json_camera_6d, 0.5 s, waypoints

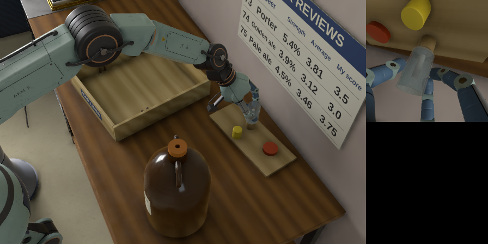R 208 -46 1301, 55 51 66, -6 -77 64, 28, tips 0 -43 147, 9 7 147, -9 7 148. Base. Camera 1042, 2 -65 -76
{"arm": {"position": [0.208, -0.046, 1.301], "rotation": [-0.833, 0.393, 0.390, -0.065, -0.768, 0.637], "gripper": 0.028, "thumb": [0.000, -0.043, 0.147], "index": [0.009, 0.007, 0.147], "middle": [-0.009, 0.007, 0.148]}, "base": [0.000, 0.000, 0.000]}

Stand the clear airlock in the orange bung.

{"arm": {"position": [0.208, -0.056, 1.291], "rotation": [-0.829, 0.397, 0.395, -0.061, -0.765, 0.641], "gripper": 0.013, "thumb": [0.000, -0.038, 0.146], "index": [0.009, 0.002, 0.147], "middle": [-0.007, 0.001, 0.146]}, "base": [-0.001, 0.000, 0.000]}
